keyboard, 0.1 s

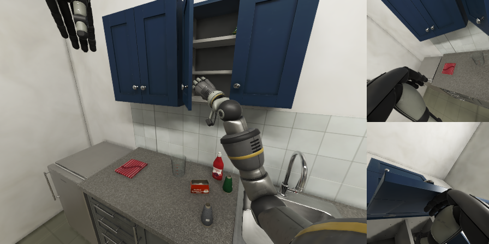R 74 45 592, 5 0 100, -77 -64 4, 40, tips 13 13 104, 18 65 106, 4 66 105, -10 66 102, -23 68 92. L -168 -64 262, 0 100 0, 48 0 -88, 81, tips 13 10 103, 18 -89 104, 3 -89 105, -11 -90 102, -24 -88 86. Camera 1537, 0 31 95, 100 0 0

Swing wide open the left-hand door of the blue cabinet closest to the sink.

R> a20 f3 s2 e1
